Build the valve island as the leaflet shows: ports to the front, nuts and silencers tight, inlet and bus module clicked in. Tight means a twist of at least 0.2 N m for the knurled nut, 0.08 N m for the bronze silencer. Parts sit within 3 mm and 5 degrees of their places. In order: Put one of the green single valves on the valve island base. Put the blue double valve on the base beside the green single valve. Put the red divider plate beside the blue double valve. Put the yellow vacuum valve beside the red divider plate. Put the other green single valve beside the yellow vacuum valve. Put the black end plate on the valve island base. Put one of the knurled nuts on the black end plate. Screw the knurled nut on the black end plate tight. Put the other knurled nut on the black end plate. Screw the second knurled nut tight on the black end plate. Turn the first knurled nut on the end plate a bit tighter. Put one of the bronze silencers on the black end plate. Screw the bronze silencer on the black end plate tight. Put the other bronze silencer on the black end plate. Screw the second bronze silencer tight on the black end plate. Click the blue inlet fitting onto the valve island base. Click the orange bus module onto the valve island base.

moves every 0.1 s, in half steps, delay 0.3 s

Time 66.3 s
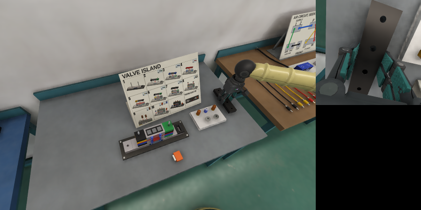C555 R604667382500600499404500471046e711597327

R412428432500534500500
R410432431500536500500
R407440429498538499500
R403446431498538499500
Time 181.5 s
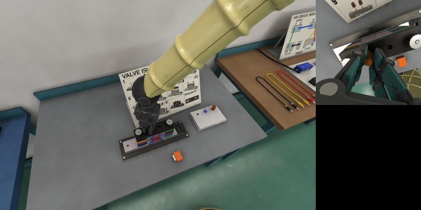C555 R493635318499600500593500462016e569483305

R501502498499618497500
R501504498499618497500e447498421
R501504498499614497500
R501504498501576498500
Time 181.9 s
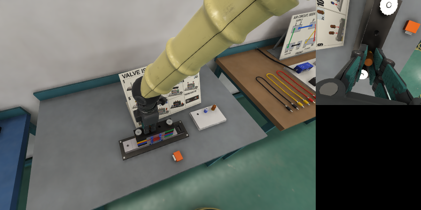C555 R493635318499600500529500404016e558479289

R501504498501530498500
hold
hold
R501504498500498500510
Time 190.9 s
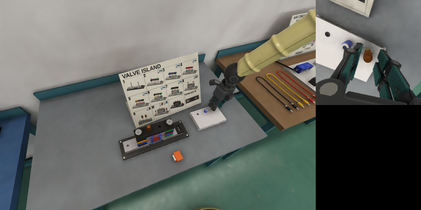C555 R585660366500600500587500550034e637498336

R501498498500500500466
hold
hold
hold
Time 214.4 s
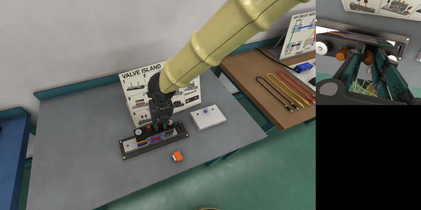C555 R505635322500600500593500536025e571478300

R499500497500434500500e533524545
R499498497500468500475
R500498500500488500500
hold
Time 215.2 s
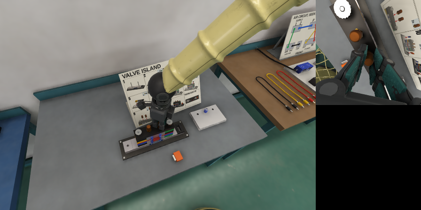C555 R505635323500600500537500593016e584486317

R499500497498614499500
R499500497498618499500
R500500496500618500500
R500500496500616500500e444482427
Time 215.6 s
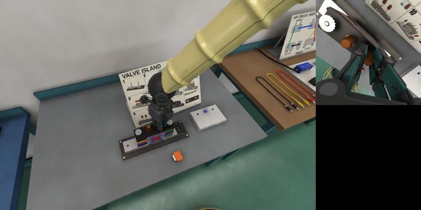C555 R505635323500600500576500564016e578482310

R500500496498616499500
R502500496498616499500
R502500496499618497500e445498429
R500502496499620497500
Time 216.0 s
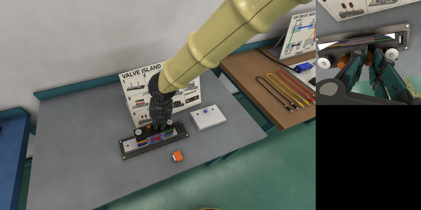C555 R505635323499600500598501482016e567477294

R500502496500618500500
R502502496500618500500
R502502496498618499500e444514427
R502502496499606497500e449516434
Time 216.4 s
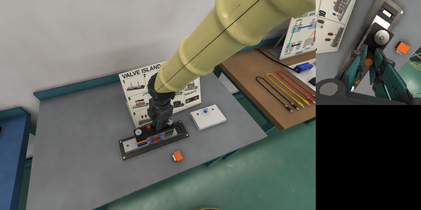C555 R505635323500600500548500412017e556476280

R502502496499564497500
R502500496500524500500
hold
hold
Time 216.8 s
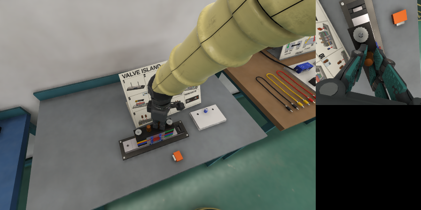C555 R505635323500600501471500404017e545478265

R500500496498500499511
hold
hold
hold
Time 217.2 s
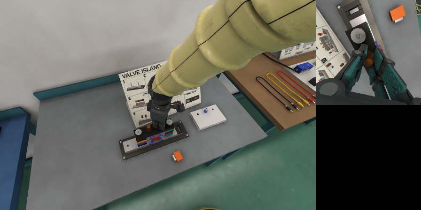C555 R505635323500600501467501406016e543479263

hold
hold
R504478502
R513454505500498500507
R544438515
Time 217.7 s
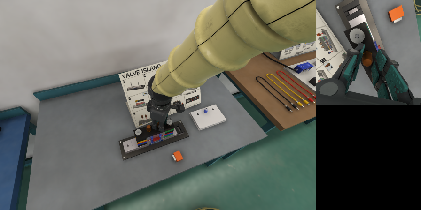C555 R505635322500600500467500406027e543479263

R576440528
R601466541
R612500549
R612524554e554492572
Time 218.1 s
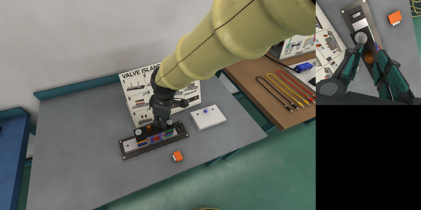C555 R509627324500600500468500405034e549474261

R607538558501498498500e550502584
R602550560
R599558561
R593566564
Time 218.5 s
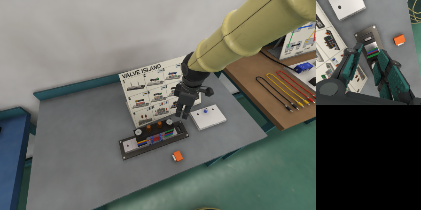C555 R532625334499600500468500405034e562468271

R587570566
R581574564
R572572560e541550597
R553558545503498499500e535542574
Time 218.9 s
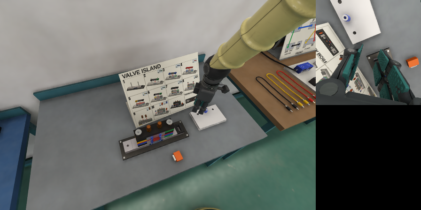C555 R554637347500600500468500405034e572473292

R536538531e521530545
R517516514e506514522
Re499504506
R499500497500500500500
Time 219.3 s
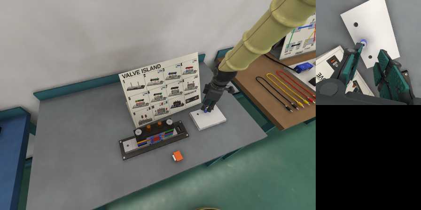C555 R569651359500600500469500405034e581483312

hold
R500502500
R502512501
R504526500
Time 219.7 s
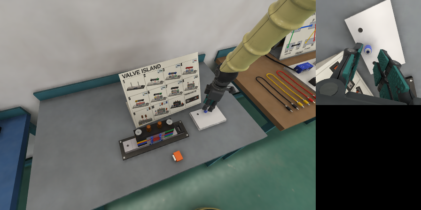C555 R571654361500600500469500405034e582485315

R504534500
R502536501
R500534500
R501528498
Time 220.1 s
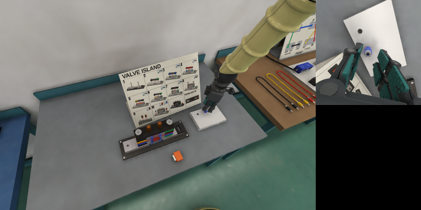C555 R572657361500600500469500405034e582487317

R501514498
R501504498
hold
R499498497500500500466
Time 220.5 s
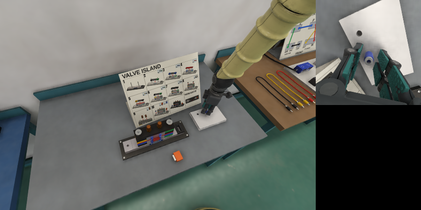C555 R572664362500600500469500405034e581492322

hold
hold
R500500500
hold
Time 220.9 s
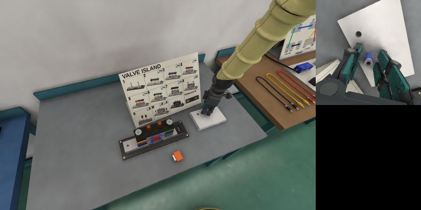C555 R572665361500600500469500405034e581493323

hold
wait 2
R501490498
R498478499
R490462497
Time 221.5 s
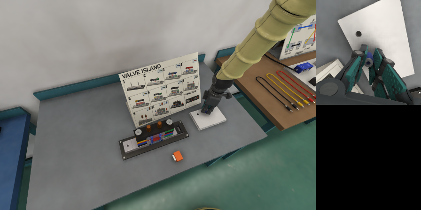C555 R572665361500600500469500405015e581493323

R479450493500498500500
R449440488501494498500
R421436482501492498500
R400440480500490500500
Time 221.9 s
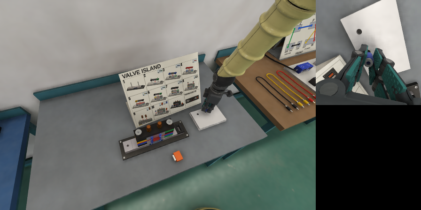C555 R571659361500600500469500405015e581489320

R391448479500488500500e452480438
R389456478500488500500e452488442
R386460479499488502500e450492446
R385462477499486502500e451496448
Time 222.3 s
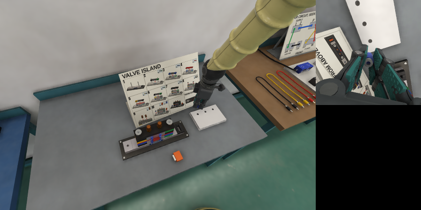C555 R553646357500600501476501403015e571482305

R385462472500486500500e455500448
R386462470500488500500e457502449
R389464470499488502500e459502450
R388466462499486502500e459504453
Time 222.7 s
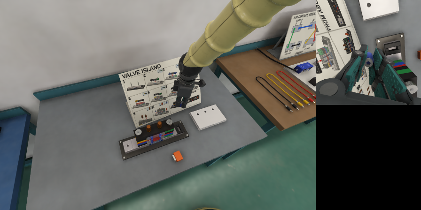C555 R528637353501600500486500401015e560480292

R390468456499486502500
R393470449501488503500
R399474439502486501500
R408482425500486500500
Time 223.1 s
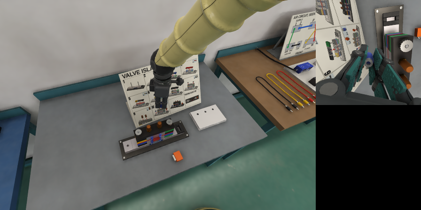C555 R503630345501600500495500400015e550481281

R417490414499486502500e473504449
R429508405499488502500e476506453
R442530405500488500500
R455562419500490500500
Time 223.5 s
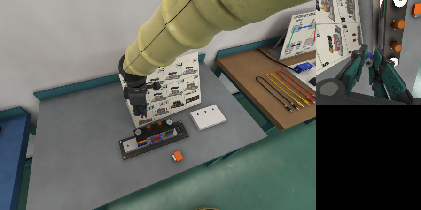C555 R482625331501600501505501400015e541482268

R464590437499492502500
R477606463
R489606483499498502500
R497582494
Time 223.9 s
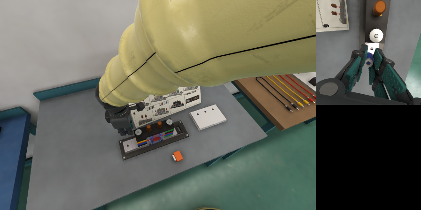C555 R470634312501600501514501401015e533486258

R499554497
R501524498
hold
R502498501
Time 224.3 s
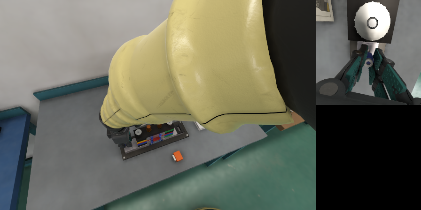C555 R467655308500600500516500401015e524499261

hold
hold
hold
R501504503
R500508504
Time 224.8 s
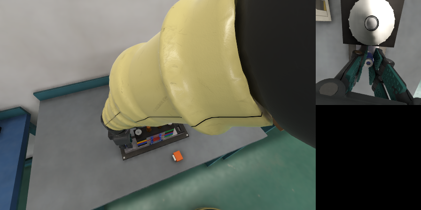C555 R468656308500600500515500401015e522501262

R500510504
R501510503
R500510500
R501510498
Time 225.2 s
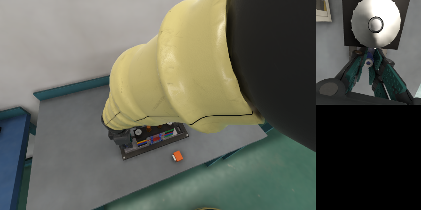C555 R468658308500600500515500401015e522501262

hold
R500506500
hold
hold
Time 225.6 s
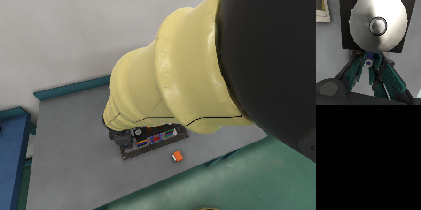C555 R468659308500600500515500401015e521503263

R500508500e500504509
R500516500
R500520500
R500526500
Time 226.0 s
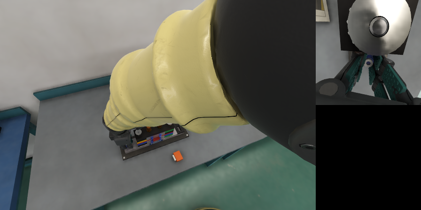C555 R468660308500600500515500401015e521503263

hold
R500528500
hold
hold
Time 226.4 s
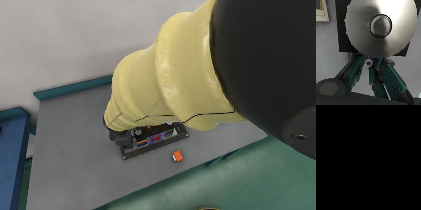C555 R468661308500600500515500401015e521504265

R500518500
R500508500
R500500500
R500492500
hold
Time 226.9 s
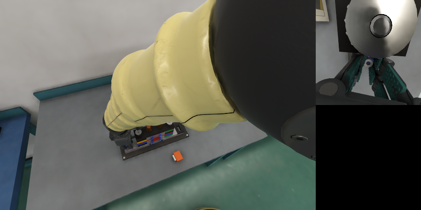C555 R468661308500600500515500401015e521504265

R500490500
hold
hold
R500490500500500500512
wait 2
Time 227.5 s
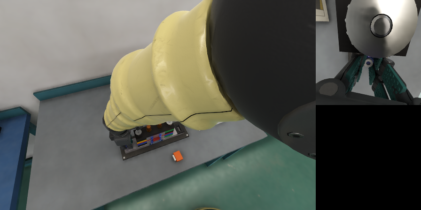C555 R468661308500600500515500401015e521503264

hold
hold
hold
hold
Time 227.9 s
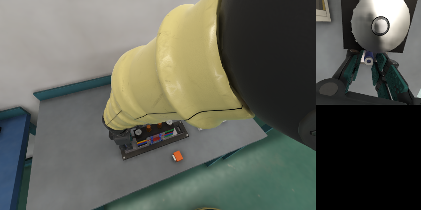C555 R468659308499600500515500401027e522502264

R501478498
R501456494500498500537
R507444463498496508500
R515446426497494519500
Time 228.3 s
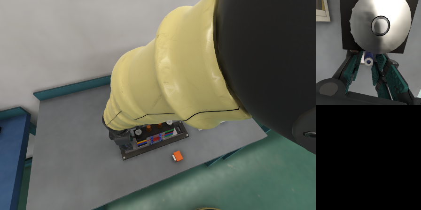C555 R468659308500600500515500401027e522502264

R530468403495492527500
R544494399494490533500
R552506428492492532500
R557508462492492527500
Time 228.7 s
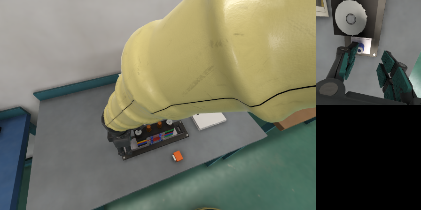C555 R469649300493600499518500402063e529492261

R559510480492492523500
R560510482492494523500
R562508495493494521500e595536647
R568510509491494520500e599542633
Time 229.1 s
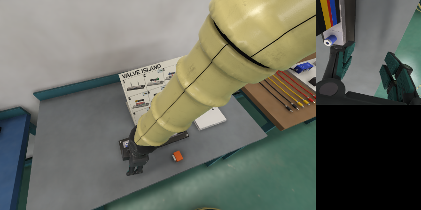C555 R479649285471596494524501403064e547484282

R569510515491494520500
R574512522494494519500e611554615
R580514532494494519500e620556606
R583514536492494519500e632560597
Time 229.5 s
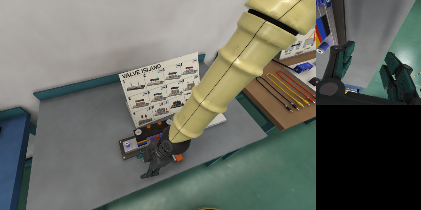C555 R493651284457589488529501404064e567490312

R580514537492494519500e637562583
R578514536492494519500e640562569
R573512533493494517500e642564557
R564510528495496513500e635562544
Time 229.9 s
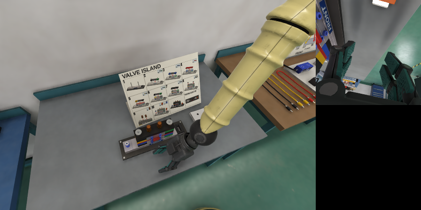C555 R511654290445581481533500406064e593502335

R556510526496496512500e628560533
R552508526496496512500e634566522
R550508525496496512500e646580516
R545506522497496510500
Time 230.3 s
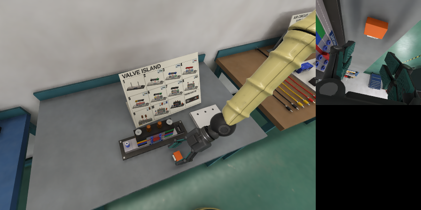C555 R527656297436572475536500407064e624516348

R531506514496498507500
R513504505
R501502498500500500500
hold
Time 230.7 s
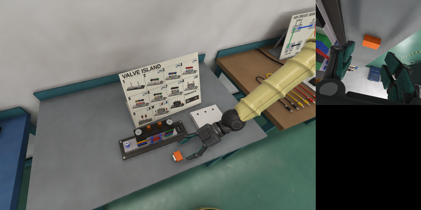C555 R538658303430566471539501408064e655533352

hold
hold
hold
R501500503
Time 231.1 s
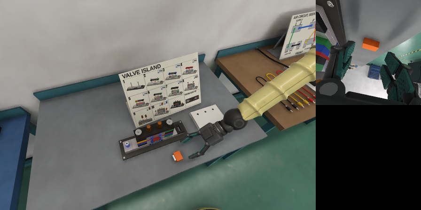C555 R539659303430564470539500408064e662538351

hold
hold
hold
hold
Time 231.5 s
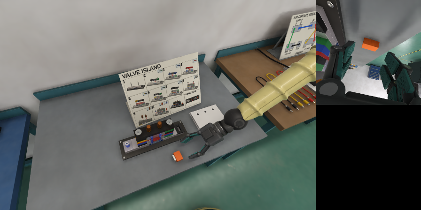C555 R540659304430564470539500408064e662539351

R488512493
R474524486e436502518
R466532484e425506521
R467530485500502500500e427508517
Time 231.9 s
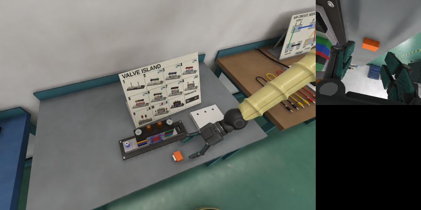C555 R540659304430564470539500408064e663539351

R473526487e435508515
R476522489
R484512491
hold
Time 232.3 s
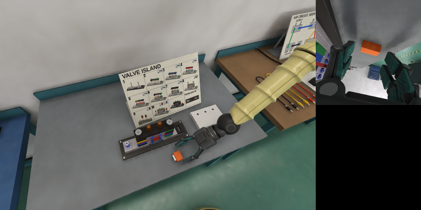C555 R533665300430564470539500408064e647539355

hold
R502498501500500500460
R500500500500500500460
R498500499500500500460
